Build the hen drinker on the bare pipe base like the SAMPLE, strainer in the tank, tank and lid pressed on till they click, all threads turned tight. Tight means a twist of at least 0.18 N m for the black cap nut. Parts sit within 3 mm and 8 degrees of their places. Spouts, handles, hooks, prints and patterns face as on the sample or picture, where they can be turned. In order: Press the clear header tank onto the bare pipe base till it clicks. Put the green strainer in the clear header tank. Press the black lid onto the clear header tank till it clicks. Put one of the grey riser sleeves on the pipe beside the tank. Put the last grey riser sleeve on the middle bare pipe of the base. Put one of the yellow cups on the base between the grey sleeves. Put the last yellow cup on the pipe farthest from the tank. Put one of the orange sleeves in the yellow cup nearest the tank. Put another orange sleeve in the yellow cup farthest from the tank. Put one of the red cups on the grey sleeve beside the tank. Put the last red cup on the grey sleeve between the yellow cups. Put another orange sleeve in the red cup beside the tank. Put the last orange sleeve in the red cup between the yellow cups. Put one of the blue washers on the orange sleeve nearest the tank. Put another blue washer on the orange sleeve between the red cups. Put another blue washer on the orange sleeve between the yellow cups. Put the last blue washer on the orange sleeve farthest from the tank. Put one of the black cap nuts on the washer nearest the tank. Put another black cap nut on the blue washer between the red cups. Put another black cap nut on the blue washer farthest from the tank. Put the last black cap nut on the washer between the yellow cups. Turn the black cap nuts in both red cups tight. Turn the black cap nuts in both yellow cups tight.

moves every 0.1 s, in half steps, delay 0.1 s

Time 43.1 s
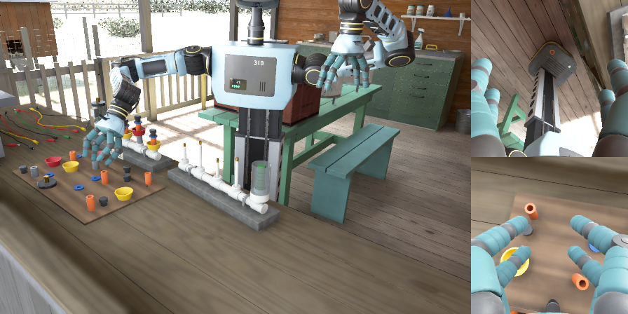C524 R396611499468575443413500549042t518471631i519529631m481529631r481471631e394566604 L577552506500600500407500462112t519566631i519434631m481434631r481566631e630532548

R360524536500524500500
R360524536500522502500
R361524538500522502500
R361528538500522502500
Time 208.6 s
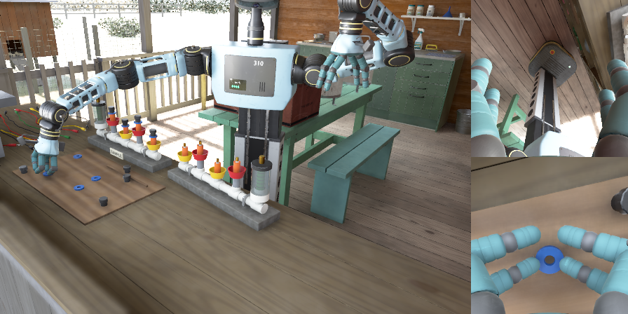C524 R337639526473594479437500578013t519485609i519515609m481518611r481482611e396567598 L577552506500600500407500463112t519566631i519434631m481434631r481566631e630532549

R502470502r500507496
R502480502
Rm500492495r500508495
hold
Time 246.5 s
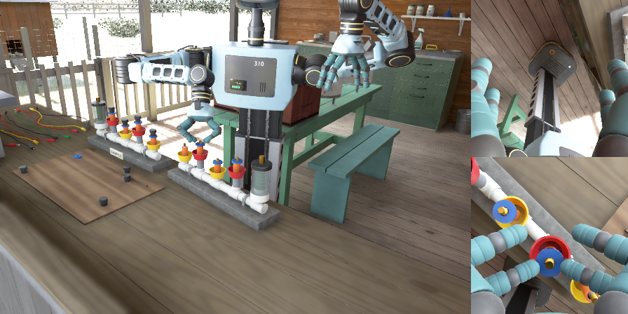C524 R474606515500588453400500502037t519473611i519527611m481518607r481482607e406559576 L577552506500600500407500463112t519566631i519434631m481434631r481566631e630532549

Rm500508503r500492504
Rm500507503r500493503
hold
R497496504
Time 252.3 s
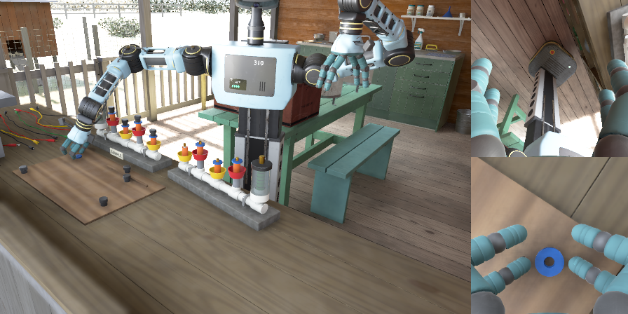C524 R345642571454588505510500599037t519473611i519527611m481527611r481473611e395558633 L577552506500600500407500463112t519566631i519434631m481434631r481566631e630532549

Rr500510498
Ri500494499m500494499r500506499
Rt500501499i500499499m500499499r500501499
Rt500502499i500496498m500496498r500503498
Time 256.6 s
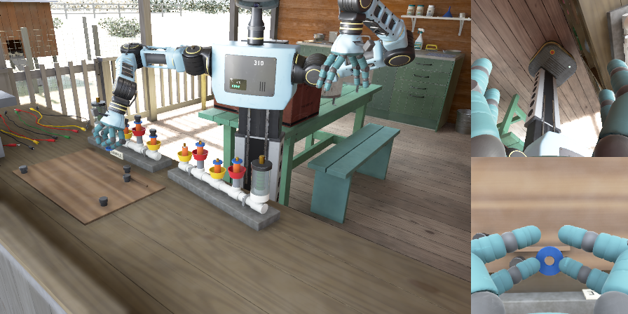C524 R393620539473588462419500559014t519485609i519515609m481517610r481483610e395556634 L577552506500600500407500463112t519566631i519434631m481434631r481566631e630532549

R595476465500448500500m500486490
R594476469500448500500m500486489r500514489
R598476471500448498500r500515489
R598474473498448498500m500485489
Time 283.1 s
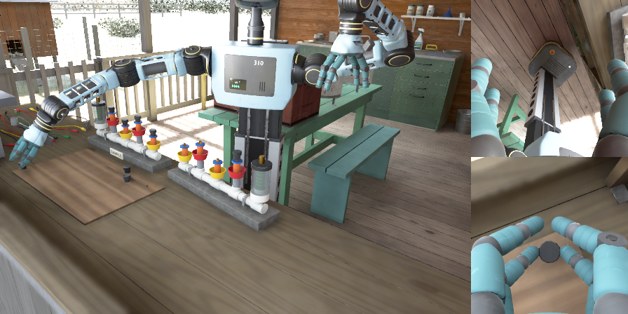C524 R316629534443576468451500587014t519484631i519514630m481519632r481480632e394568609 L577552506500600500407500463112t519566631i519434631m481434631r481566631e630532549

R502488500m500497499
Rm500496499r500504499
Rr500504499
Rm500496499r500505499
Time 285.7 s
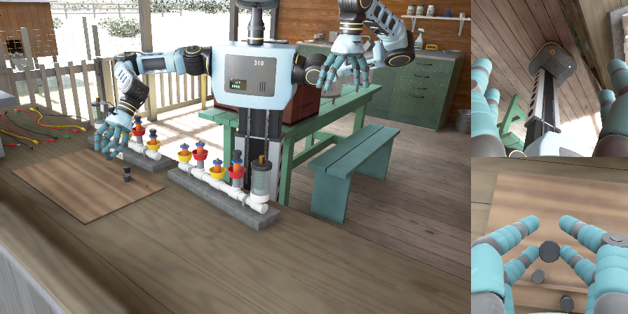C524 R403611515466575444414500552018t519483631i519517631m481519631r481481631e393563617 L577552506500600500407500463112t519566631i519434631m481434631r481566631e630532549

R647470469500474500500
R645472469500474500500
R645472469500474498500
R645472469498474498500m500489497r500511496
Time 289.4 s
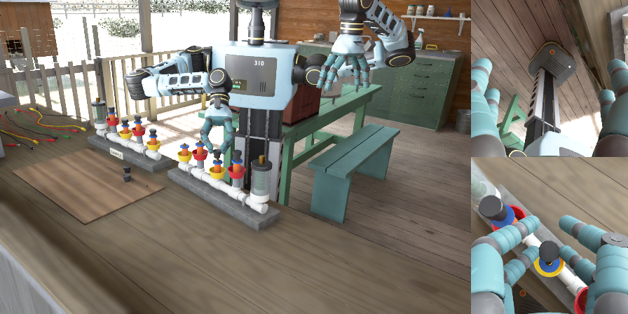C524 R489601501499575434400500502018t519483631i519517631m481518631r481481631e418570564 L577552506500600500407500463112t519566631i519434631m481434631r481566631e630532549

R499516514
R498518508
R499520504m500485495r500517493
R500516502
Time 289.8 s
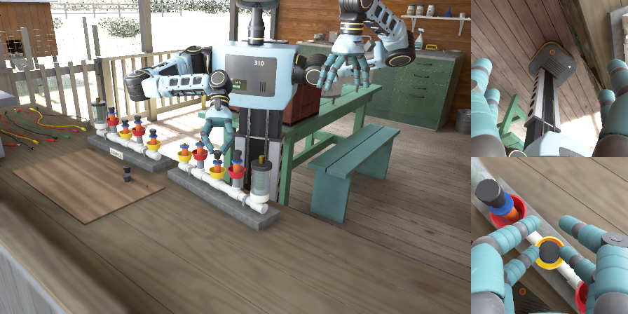C524 R489603503499575434400500502018t519483631i519517631m481518631r481482631e418571565 L577552506500600500407500462112t519566631i519434631m481434631r481566631e630532549

hold
R498508502
hold
hold
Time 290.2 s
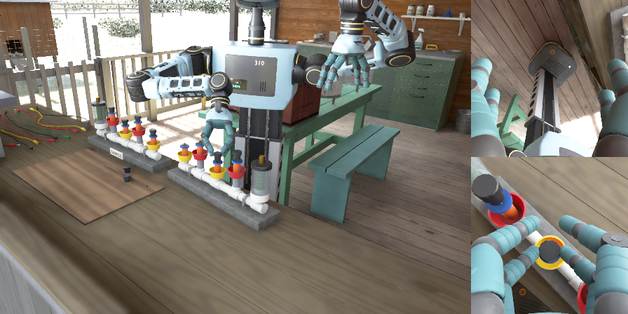C524 R489604503499575434400500502018t519483631i519517631m481518631r481482631e418572565 L577552506500600500407500463112t519566631i519434631m481434631r481566631e630532549

Rt500489500i500511500m500496497r500506496
Rt500480500i500520500m500508499r500494498
Rm500511499r500491498
R498502502500500500500m500514500r500488500
Rm500513501r500487501
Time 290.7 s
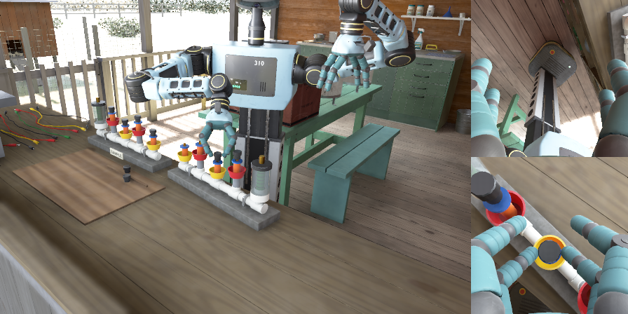C524 R489606503499575434400500502053t519465631i519534631m481525630r481476629e418572566 L577552505500600500407500463112t519566631i519434631m481434631r481566631e630532549

Rm500510501r500489502
hold
Rr500495501
R497492504
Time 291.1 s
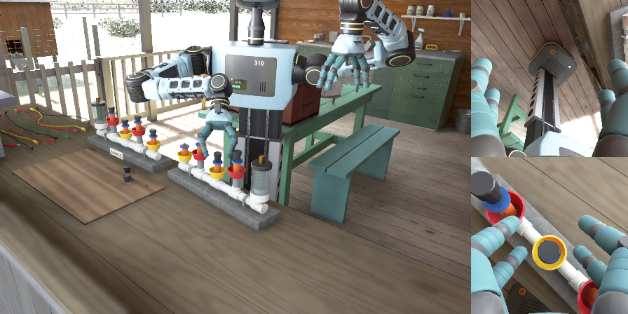C524 R489606503499575434400500502057t519463631i519537631m481536631r481465631e418572566 L577552506500600500407500463112t519566631i519434631m481434631r481566631e630532549

R495480503
R483464505500498500500
R460448506500492500500
R430446510500486500500
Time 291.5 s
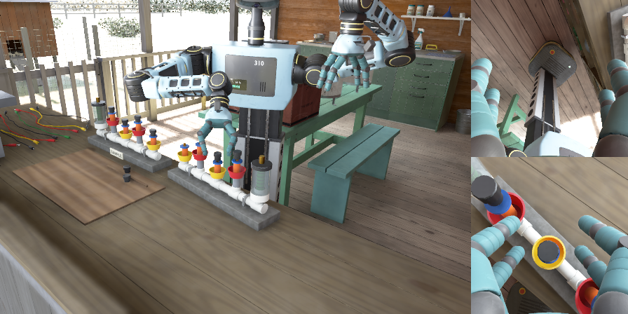C524 R488602503499575434400500501057t519463631i519537631m481537631r481463631e416570567 L577552506500600500407500463112t519566631i519434631m481434631r481566631e630532549

R398458518500480500500
R377476523500476500500
R367494531500472500500
R364504537500470500500
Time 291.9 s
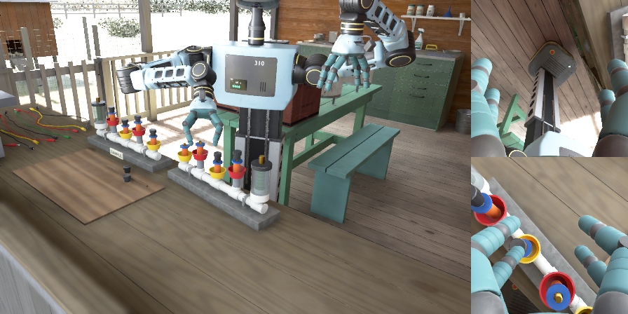C524 R473596506506576435400500490058t519463631i519537631m481537631r481463631e402566583 L577552506500600500407500463112t519566631i519434631m481434631r481566631e630532549

R364510543500470500500
R367514548500470500500
R369514552498470500500
R369514559498470500500
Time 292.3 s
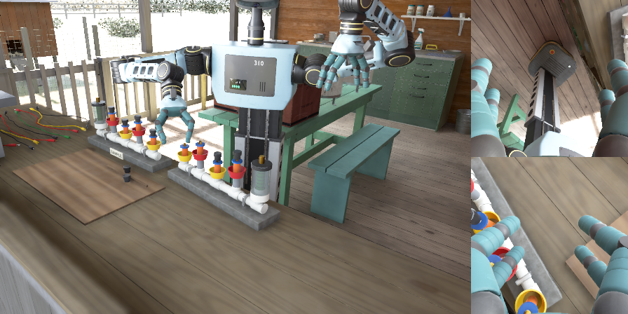C524 R454598511516576437403500475058t519463631i519537631m481537631r481463631e394564603 L577552506500600500407500462112t519566631i519434631m481434631r481566631e630532549

R372514563498470500500
R375514570500470500500
R379520573500470500500
R384526576500470500500
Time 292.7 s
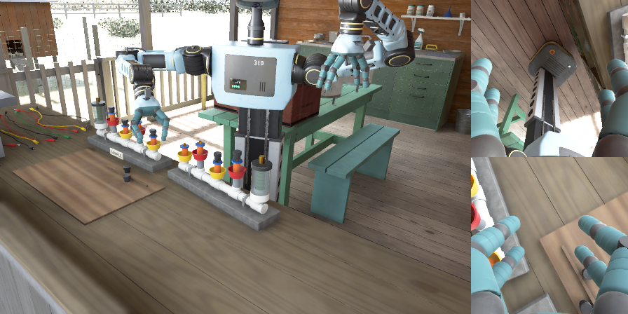C524 R431601522528575441409500458058t519463631i519537631m481537631r481463631e394557630 L577552506500600500407500462112t519566631i519434631m481434631r481566631e630532549

R390538577500470500500
R402556576500472500500
R416578568498476500500
R437594556500480500500
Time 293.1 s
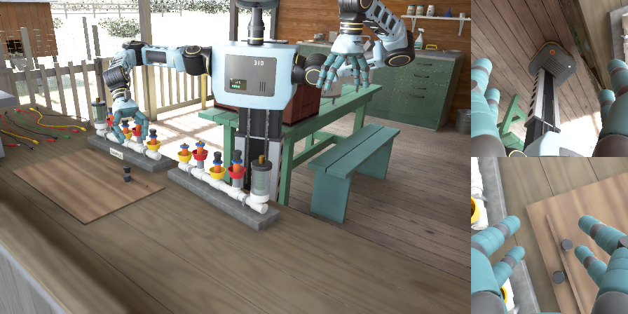C524 R416606532536576445416500446058t519463631i519537631m481537631r481463631e396553638 L577552506500600500407500462112t519566631i519434631m481434631r481566631e630532549

R459596538500486502500
R479586522500490502500
R494566511500494502500
R499544506
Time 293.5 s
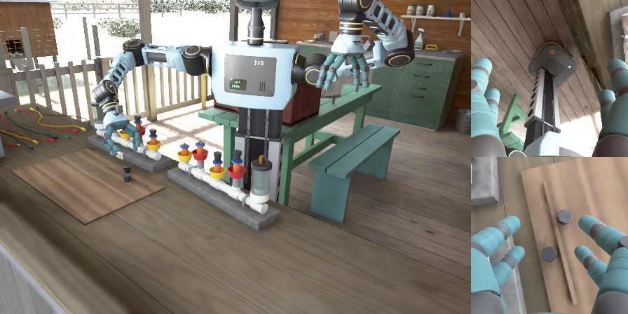C524 R408622539541575448422500438058t519463631i519537631m481537631r481463631e396554638 L577552506500600500407500462112t519566631i519434631m481434631r481566631e630532549

hold
R502510502
hold
hold
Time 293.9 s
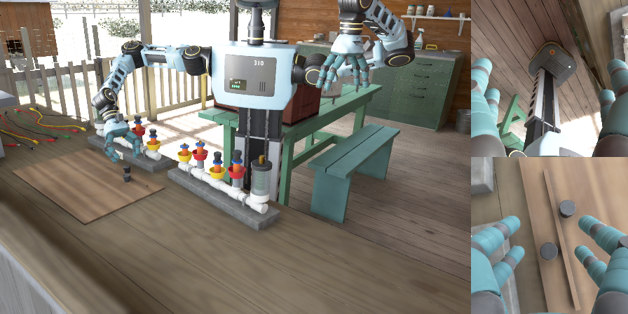C524 R407627539541575449422500437058t519463631i519537631m481537631r481463631e396555637 L577552506500600500407500463112t519566631i519434631m481434631r481566631e630532549

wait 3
R504498501
hold
R504498501
hold
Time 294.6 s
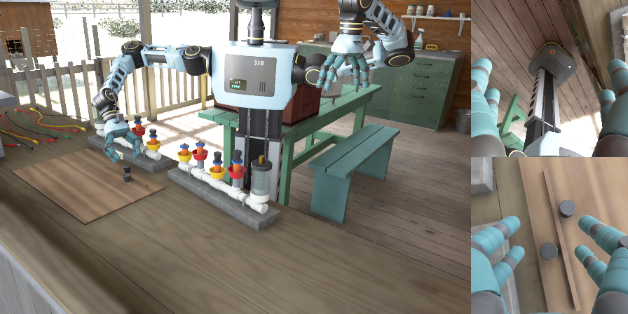C524 R408627539541575449422500437058t519463631i519537631m481537631r481463631e396555637 L577552506500600500407500463112t519566631i519434631m481434631r481566631e630532549

R502498500
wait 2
R502520500t500511500i500489500m500489500r500511500
R502538500t500512500i500488500m500488500r500512500
R502548500t500512500i500488500m500488500r500512500
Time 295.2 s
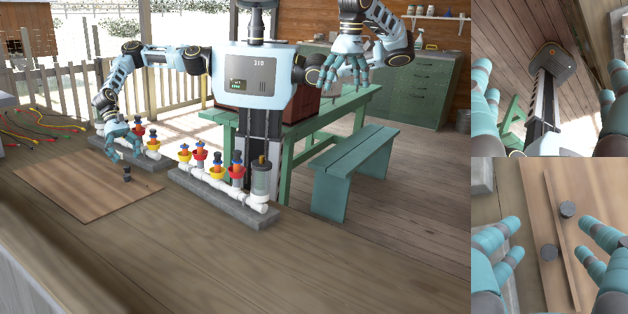C524 R408628539541575449422500437049t519468631i519533631m481533631r481467631e396556636 L577552506500600500407500463112t519566631i519434631m481434631r481566631e630532549

R502542500t500512500i500488500m500488500r500512500
R502528502t500503499i500496499m500496499r500504499
Rt500507498i500491498m500490498r500510498
R502504502t500502500i500498500m500498500r500502500
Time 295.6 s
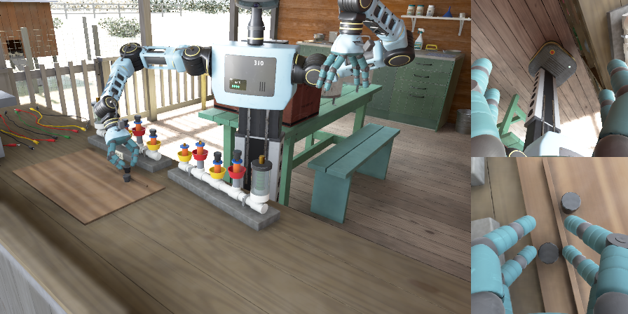C524 R408634539541575449422500437026t519479631i519522631m481522631r481478631e395557635 L577552506500600500407500462112t519566631i519434631m481434631r481566631e630532549

Rt500506499i500493498m500493498r500507498
Rt500508498i500489497m500488496r500512496
R502498500t500509496i500486495m500485494r500515494
R502492500t500506497i500490496m500486495r500514495
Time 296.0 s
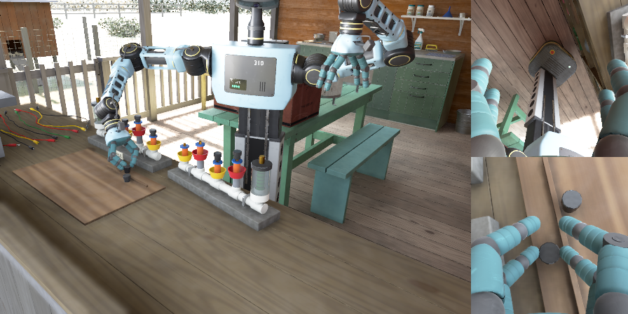C524 R408635539541575449422500437014t519485630i519515629m481518630r481481630e395557634 L577552506500600500407500463112t519566631i519434631m481434631r481566631e630532549

R502482502t500503499i500495498r500514495
R502470502
R502462502
R502462500t500492504i500511505m500499501r500501501
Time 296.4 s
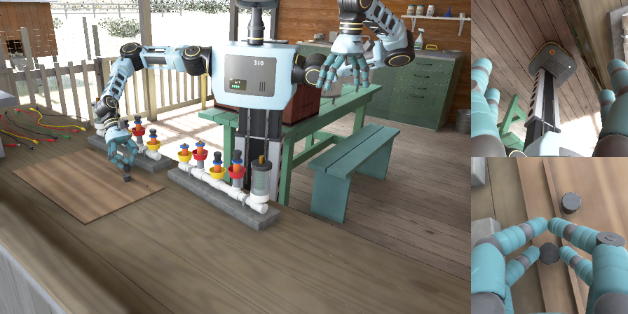C524 R408633539541575449422500437000t519491627i519506626m481518630r481482630e395557635 L577552506500600500407500463112t519566631i519434631m481434631r481566631e630532549

R500468502
R500480500m500499501r500502501
Ri500505502
R502496502t500499500m500497500r500504500
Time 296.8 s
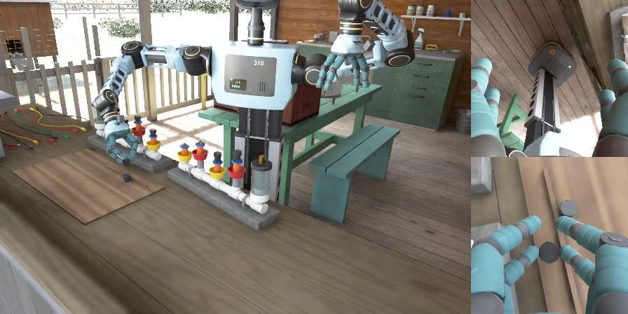C524 R408628539541575449422500437015t519484631i519515630m481519631r481480631e396555637 L577552506500600500407500462112t519566631i519434631m481434631r481566631e630532549

hold
Rm500496500r500504500
Rm500496499r500504499
R502498500m500495499r500505499
R510492492500498500500
R521482480500496500500m500495498r500505498
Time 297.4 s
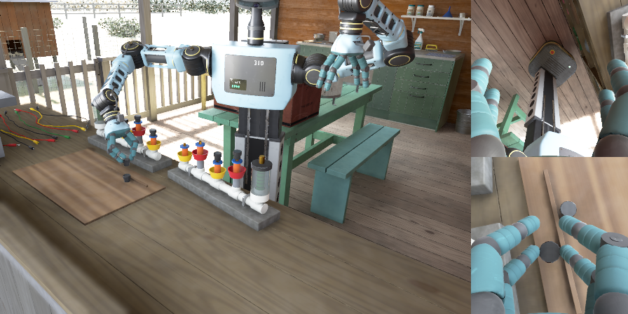C524 R408627539541575449422500437018t519483631i519517631m481519632r481481632e396555637 L577552506500600500407500463112t519566631i519434631m481434631r481566631e630532549

R541468462500492500500
R560454447500490500500m500494498
R582442439500486500500m500494498r500506498
R601434437500486500500
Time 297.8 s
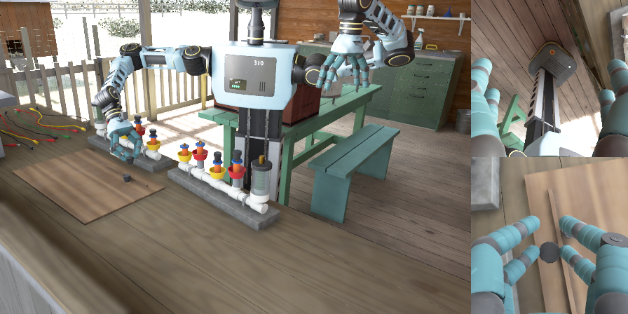C524 R415622533543576451425500434018t519483631i519517631m481519632r481481632e395557634 L577552506500600500407500462112t519566631i519434631m481434631r481566631e630532549

R618430445500484500500r500506498
R627430457500484500500m500493498e490512441
R634430477498484500500r500507497e493502447
R636432494498484500500m500493497e496498452
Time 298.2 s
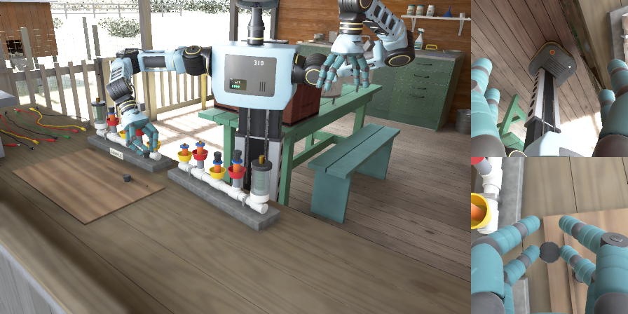C524 R433612524547576455431500428018t519483631i519517631m481519632r481481632e393560625 L577552506500600500407500463112t519566631i519434631m481434631r481566631e630532549

R636436512498484500500e498502459
R635442526500484500500e499502457
R622454534500486498500m500492497r500508497
R602466538500488498500m500492498
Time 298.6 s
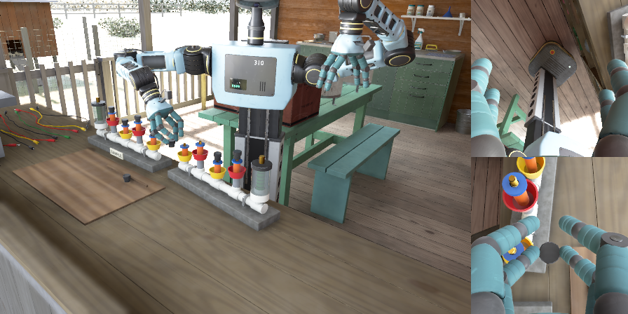C524 R455602526550576459437500422018t519483631i519517631m481519631r481481631e393560618 L577552506500600500407500463112t519566631i519434631m481434631r481566631e630532549

R575486534
R550498525498494500500
R527504516r500508498
Rm500491498
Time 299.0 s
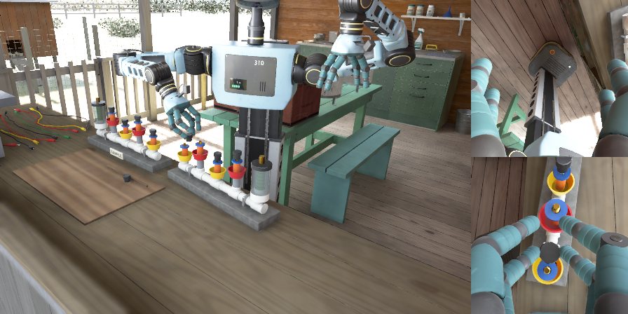C524 R466599530552576461440500420018t519483631i519517631m481519631r481482631e393560615 L577552506500600500407500463112t519566631i519434631m481434631r481566631e630532549

R503502505500498498500m500491497r500509498
hold
Rm500491497
hold
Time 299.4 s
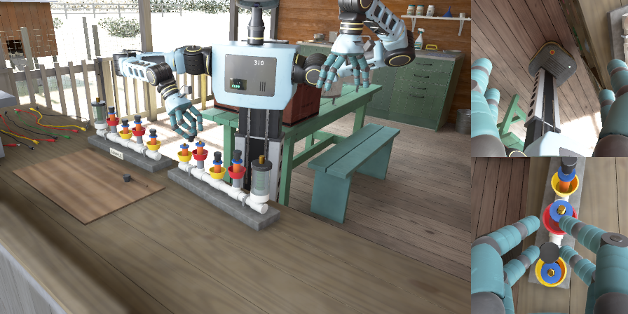C524 R467600531553575461441500419018t519483631i519517631m481518631r481481631e393560614 L577552506500600500407500463112t519566631i519434631m481434631r481566631e630532549

R499500504m500491497r500510497
R492500509
R483502513m500490497
R474504519r500511497
R471506523
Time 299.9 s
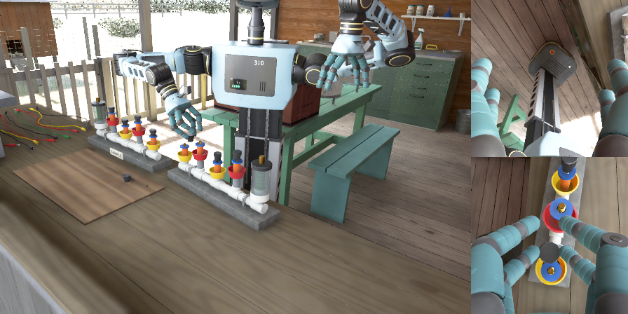C524 R466600532553575461441500419018t519483631i519517631m481518631r481481631e393560616 L577552506500600500407500463112t519566631i519434631m481434631r481566631e630532549

R473510521
R480512516r500511496
R488516510
R495518505m500489497
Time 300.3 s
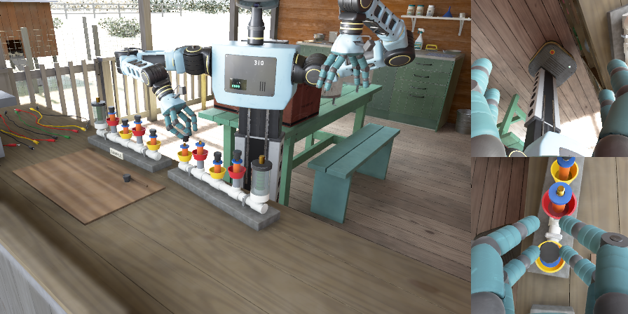C524 R462601534553575461441500419018t519483631i519517631m481518631r481482632e393559621 L577552506500600500407500462112t519566631i519434631m481434631r481566631e630532549

R499518504r500511496
R500518502
R500512502r500511496
R500508502m500488496
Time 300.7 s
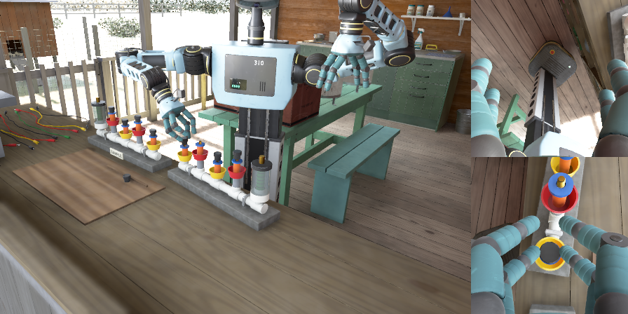C524 R461604535553575461441500419018t519483631i519517631m481518632r481482631e393559622 L577552506500600500407500462112t519566631i519434631m481434631r481566631e630532549

Rr500512496
hold
hold
hold
Rt500494500i500506500m500494496r500506497
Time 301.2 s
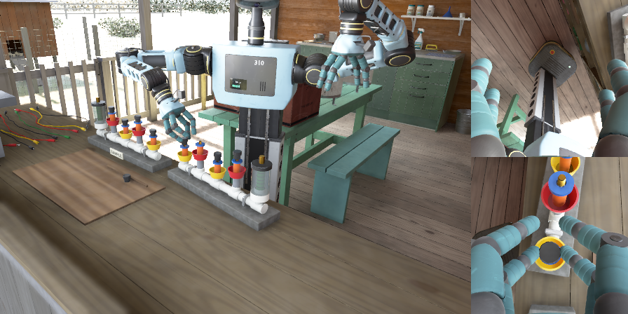C524 R461605535553575461441500419018t519483631i519517631m481518631r481482631e393559622 L577552506500600500407500462112t519566631i519434631m481434631r481566631e630532549

Rt500482500i500518500m500508498r500492499
Rt500481500i500519500m500513498r500486499
Rm500515499r500484499
Rm500513501r500486501
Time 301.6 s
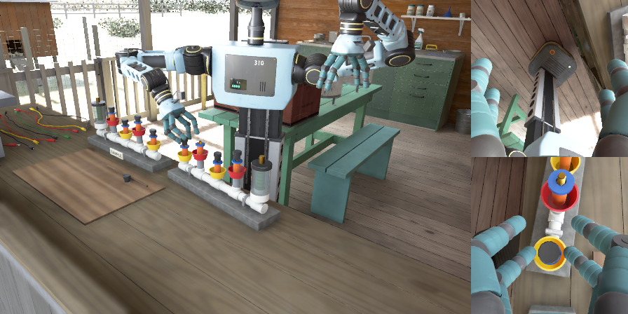C524 R461605535553575462441500419053t519465631i519534631m481529630r481471630e393560622 L577552506500600500407500463112t519566631i519434631m481434631r481566631e630532549

hold
Rm500505501
hold
R500498502
R492490507500502500500
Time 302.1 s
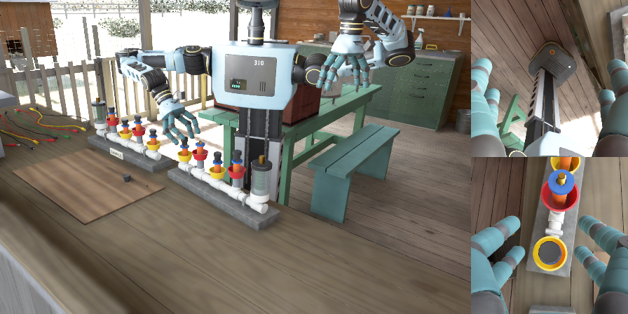C524 R461605535553575461441500419057t519463631i519537631m481537631r481463631e393560622 L577552506500600500407500463112t519566631i519434631m481434631r481566631e630532549

R480482510
R457478511500506502500
R433480508500508500500
R410494500500512500500
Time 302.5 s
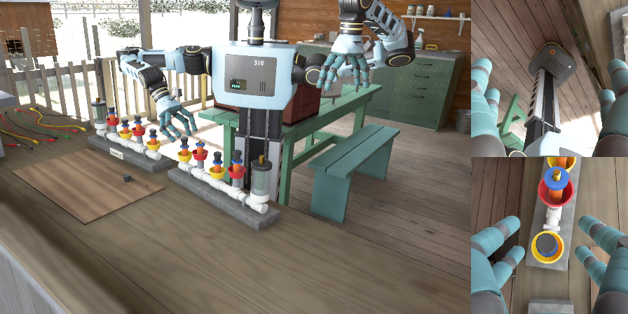C524 R457603536552575460440500420058t519463631i519537631m481537631r481463631e393558625 L577552506500600500407500463112t519566631i519434631m481434631r481566631e630532549

R394514488500514500500
R388532477500516500500
R388548468500516500500
R391556463500518502500
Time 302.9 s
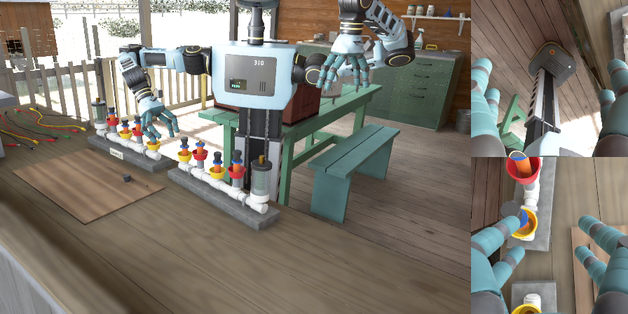C524 R439606532549575456433501426058t519463631i519537631m481537631r481463631e394557631 L577552506500600500407500462112t519566631i519434631m481434631r481566631e630532549

R394564461500518502500
R398568462500518502500
R401570463500518502500
R414568470500516502500
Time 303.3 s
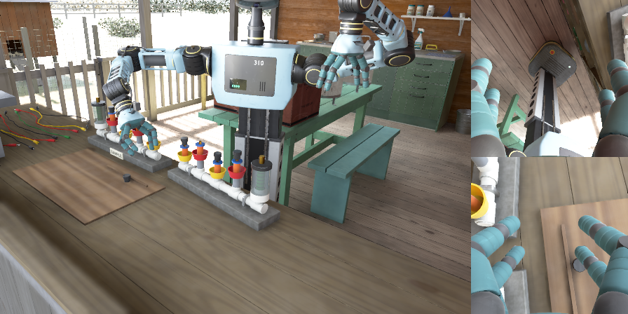C524 R424615527546575453427501431058t519463631i519537631m481537631r481463631e394558629 L577552506500600500407500462112t519566631i519434631m481434631r481566631e630532549

R432562475500514502500
R454550484500510502500
R473538490
R489524496
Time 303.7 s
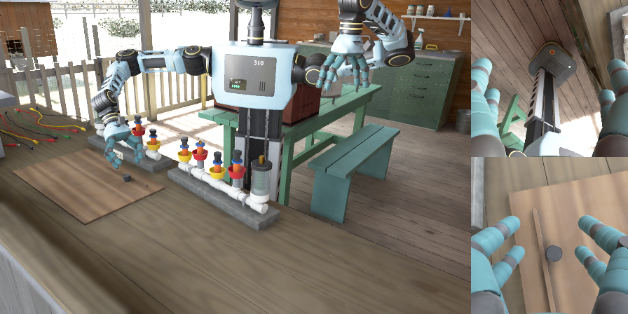C524 R413624522542575450423501436058t519463631i519537631m481537631r481463631e393561624 L577552506500600500407500463112t519566631i519434631m481434631r481566631e630532549

hold
R500504502
hold
hold
hold
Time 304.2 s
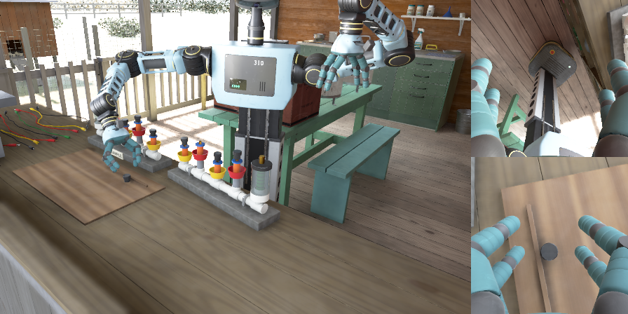C524 R412627522541576449422500437058t519463631i519537631m481537631r481463631e393562623 L577552506500600500407500462112t519566631i519434631m481434631r481566631e630532549

R502520500t500512500i500488500m500488500r500512500
R504540499
R504548499t500512500i500488500m500488500r500512500
R502542500t500511500i500488500m500488500r500512500
R502526502t500503499i500496499m500497499r500504499
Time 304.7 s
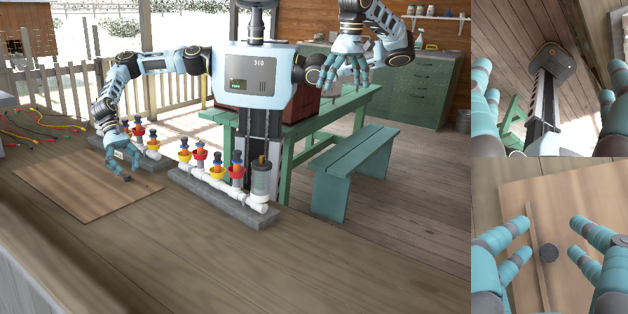C524 R413631522542575449423500437036t519474631i519527631m481527631r481473631e393564622 L577552506500600500407500462112t519566631i519434631m481434631r481566631e630532549

R502512502t500507498i500490497m500491498r500510497
Rt500501500i500498500m500499500r500502500
Rt500505499i500493498m500494499r500507498
Rt500507498i500490497m500489497r500512497
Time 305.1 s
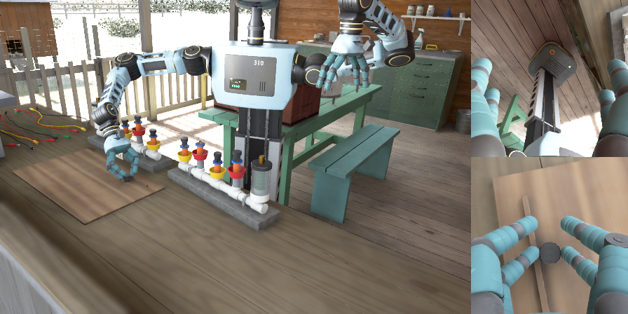C524 R413635522541575449422500437020t519481630i519518630m481520630r481481630e393565621 L577552506500600500407500463112t519566631i519434631m481434631r481566631e630532549

Rt500509497i500486495m500485495r500515495
R500492500
R500482502i500494498
R502470502
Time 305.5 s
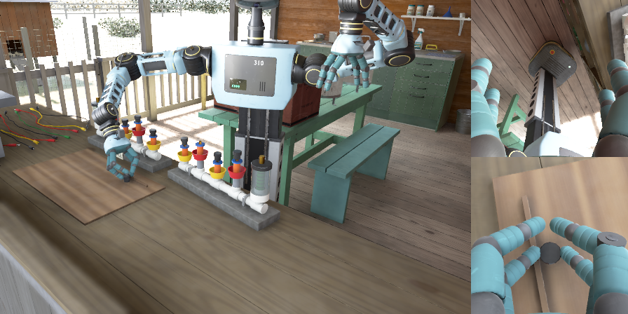C524 R413635521541576449422500437001t519489628i519507626m481519630r481483630e393565621 L577552506500600500407500462112t519566631i519434631m481434631r481566631e630532549

R502462502t500493503i500512505m500498501r500500501
R502462500
R502468500
Rm500497500
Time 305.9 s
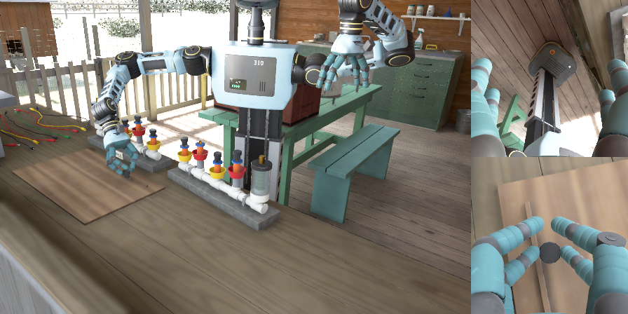C524 R413629521541575449422500437013t519484630i519514630m481519631r481480631e393563623 L577552506500600500407500463112t519566631i519434631m481434631r481566631e630532549

Rm500496500r500503500
hold
Rr500504499
Rm500496499
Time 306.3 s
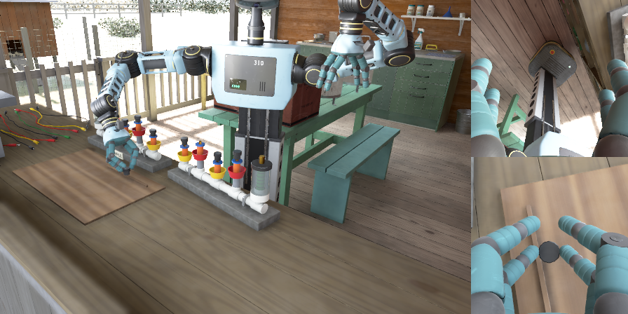C524 R413627521541576449422500437017t519483631i519517631m481519632r481480632e393563623 L577552506500600500407500462112t519566631i519434631m481434631r481566631e630532549

Rr500505499
R502496502500502500500
R512490500500504500500m500495498r500505498
R529480498500510500500r500506498
